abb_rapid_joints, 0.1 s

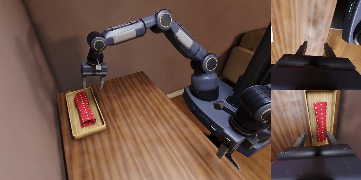R joints 7 45 7 52 -25 69 -88, 662 -305 994, 24 0 -97, 97 -1 24, 70. L joints -9 4 1 123 -23 60 -65, 329 208 968, 0 0 -100, -100 -4 0, 60. Torso joints 481. Base. Camera 730 330 1463, -33 -70 -63, -90 43 0
T_ROB_R: MoveAbsJ [6.8,44.6,6.8,52.4,-25.4,68.8,-88.2], vmax, fine, tool0;
T_ROB_R: g_MoveTo 70.3;
T_ROB_L: MoveAbsJ [-9.1,3.5,1.2,122.9,-23.0,59.6,-64.7], vmax, fine, tool0;
T_ROB_L: g_MoveTo 59.8;
Set_torso [481.4];
Set_base [0.0,0.0,0.0];

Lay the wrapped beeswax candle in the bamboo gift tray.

T_ROB_R: MoveAbsJ [6.2,41.1,7.0,55.7,-25.2,69.8,-87.4], vmax, fine, tool0;
